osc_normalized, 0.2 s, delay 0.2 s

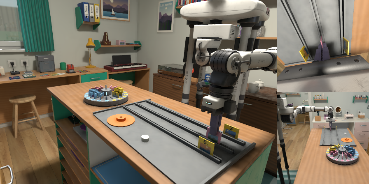R 728 216 54, 1 0 -100, -97 24 -1, 2. Base. Camera 1288 346 336, -74 -60 -29, -63 77 2

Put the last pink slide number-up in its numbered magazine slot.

[0.000, -0.003, 0.098, 0.000, 0.000, 0.000, 1.00, 0.000, 0.000, 0.000]
